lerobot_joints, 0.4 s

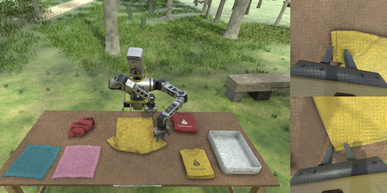R joints 128 -18 -117 100 -52 52 96, 266 121 763, 0 0 -100, 0 -100 0, 34. L joints 99 33 -106 77 -80 81 67, 532 189 762, 0 0 -100, 42 -91 0, 34. Torso joints 224. Base. Camera 1523 35 1803, -84 2 -54, 1 100 2
{"right_j1.pos": 128.0, "right_j2.pos": -18.4, "right_j3.pos": -116.7, "right_j4.pos": 100.2, "right_j5.pos": -52.0, "right_j6.pos": 51.7, "right_j7.pos": 96.0, "right_grip.pos": 31, "left_j1.pos": 98.6, "left_j2.pos": 32.7, "left_j3.pos": -105.5, "left_j4.pos": 76.9, "left_j5.pos": -80.4, "left_j6.pos": 81.4, "left_j7.pos": 67.1, "left_grip.pos": 31, "t1.pos": 224.2, "forward.pos": 0.0, "left.pos": 0.0, "turn_left.pos": 0.0}

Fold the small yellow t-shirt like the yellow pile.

{"right_j1.pos": 127.5, "right_j2.pos": -19.0, "right_j3.pos": -117.5, "right_j4.pos": 100.1, "right_j5.pos": -52.5, "right_j6.pos": 50.9, "right_j7.pos": 96.3, "right_grip.pos": 31, "left_j1.pos": 97.9, "left_j2.pos": 32.6, "left_j3.pos": -105.7, "left_j4.pos": 76.8, "left_j5.pos": -80.8, "left_j6.pos": 80.6, "left_j7.pos": 67.1, "left_grip.pos": 31, "t1.pos": 224.2, "forward.pos": -0.1, "left.pos": 0.0, "turn_left.pos": 0.0}
